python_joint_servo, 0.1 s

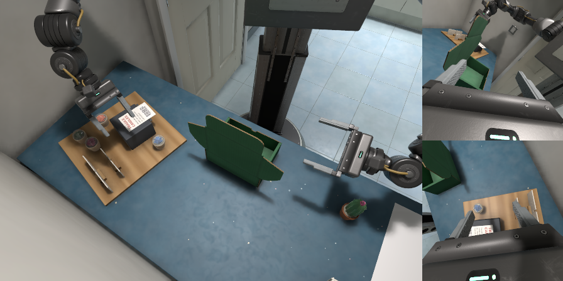R joints 108 84 -121 95 -51 23 -127, 471 -525 205, 33 45 -83, 80 -60 0, 84. L joints 68 35 -92 85 -17 56 -105, 493 47 236, -34 -94 -7, -88 29 38, 110. Torso joints 866. Base. Camera 875 -157 857, -49 -10 -86, -13 99 -4
right.servo_j([1.891, 1.461, -2.112, 1.650, -0.883, 0.409, -2.219])
right.gripper.move(0.084)
left.servo_j([1.185, 0.618, -1.614, 1.483, -0.300, 0.975, -1.838])
left.gripper.move(0.110)
torso.move(0.866)
base.move(0.000, 0.000, 0.000)

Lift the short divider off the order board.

right.servo_j([1.766, 1.369, -2.149, 1.469, -0.743, 0.497, -2.267])
right.gripper.move(0.052)
left.servo_j([1.185, 0.618, -1.614, 1.482, -0.300, 0.976, -1.838])
